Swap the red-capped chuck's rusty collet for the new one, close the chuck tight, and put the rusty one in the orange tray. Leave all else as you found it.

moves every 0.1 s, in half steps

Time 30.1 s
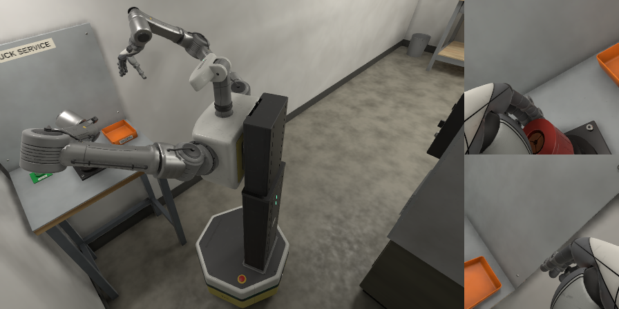C543 R373642538500600500408500540104t509490633i525612635m507613635r489613631e448630588 L323693464501600499577499437063t512489634i525410636m507409636r489409632e376610371

L500496500502572500500
L498498500502572500500e483540489
L498498500502572500500e466580481
L500500498502574498500e458600486
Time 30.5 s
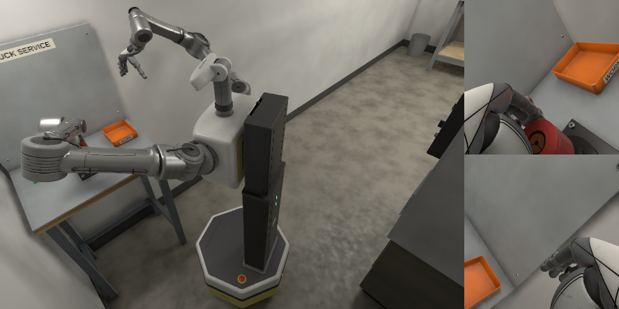C543 R374643539500600500408500540104t509490633i525612635m507613635r489613631e448630588 L322693464500600499534499406063t512489634i525410636m507409636r489409632e374618368

L500498498500586498500e454598511
L504498501500600498500
L506498503501610496500
L505498505499612496500e453554602
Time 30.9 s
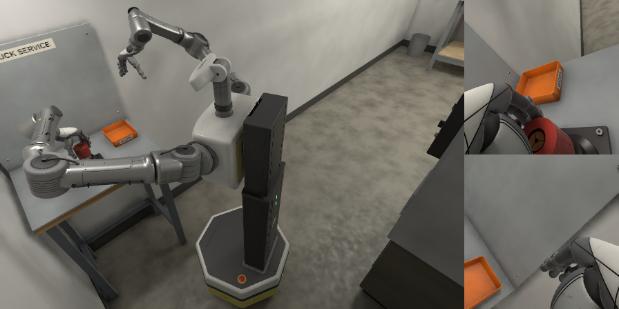C543 R373642538500600500408500540104t509490633i525612635m507613635r489613631e448630587 L322693464499600500476499403063t512489634i525410636m507409636r489409632e365635374

L504498503498612498500
L504498503498612498500e469532631
L506500501496612497500e480518637
L506498503496612499500
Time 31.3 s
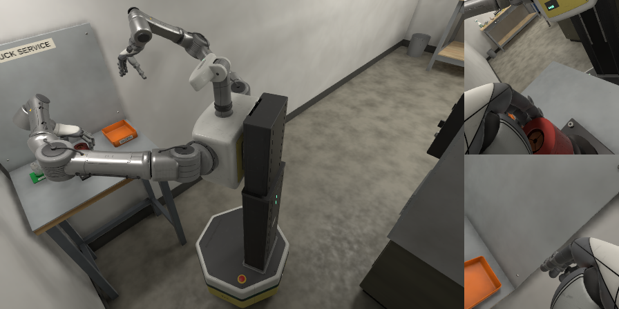C543 R373643538500600500408500540104t509490633i525612635m507613635r489613631e448630587 L322693464499600501408500461063t512489634i525410636m507409636r489409632e358641397

L506498501496606499500e501496617
L508500501496600499500e516456612
L506496499496576501500e521440588
L502492498496540501500
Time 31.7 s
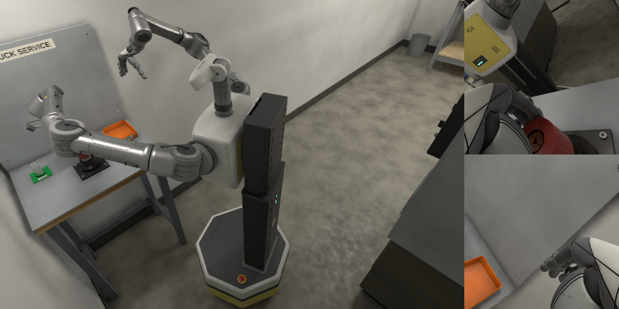C543 R373643539500600500408500540104t509490633i525612635m507613635r489613631e448630587 L323693465500600501404500529063t512489634i525410636m507409636r489409632e360634415

hold
hold
hold
hold
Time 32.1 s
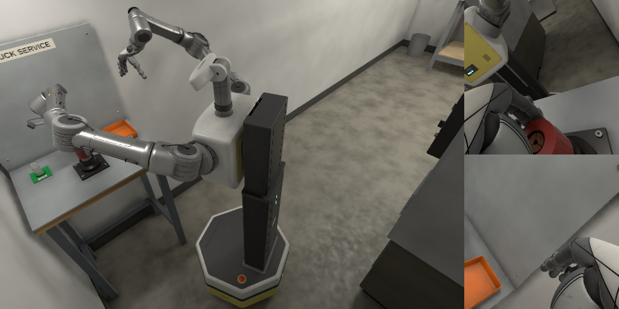C543 R373643538500600500408500540104t509490633i525612635m507613635r489613631e448630587 L322693464500600500406500534063t512489634i525410636m507409636r489409632e361633418

L504498499500498502500t500499500i499501500m500502500r500501500
L506498499500494502500t501495500i499505500m500505500r500505500
L504496499500490500500t501492500i500508500m500509500r500508500
L504496499500486500500t502490500i500510500m500511500r500511500
